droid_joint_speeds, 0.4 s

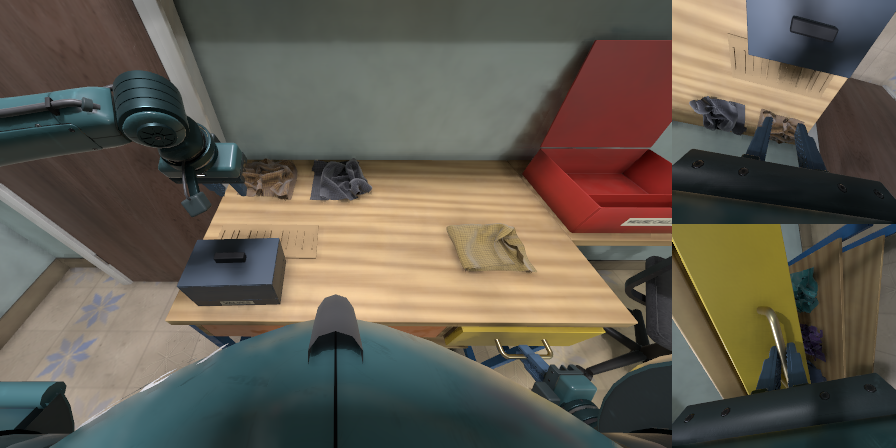R joints 4 81 -93 104 -77 -62 64, 242 -431 690, 87 1 -49, -49 1 -87, 10. L joints 101 55 -96 123 73 -80 70, 464 204 987, 43 1 -90, -1 100 0, 32. Torso joints 367. Base. Head 0 49. Camera 107 0 1292, 66 0 -75, 0 -100 0

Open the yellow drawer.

[-0.06, 0.00, -0.03, 0.00, -0.04, -0.08, 0.02, 1.00, 0.00, 0.00, 0.00, 0.00, 0.00, 0.00, 0.00, 0.71, 0.000, 0.000, 0.000, 0.000, 0.00, 0.00]
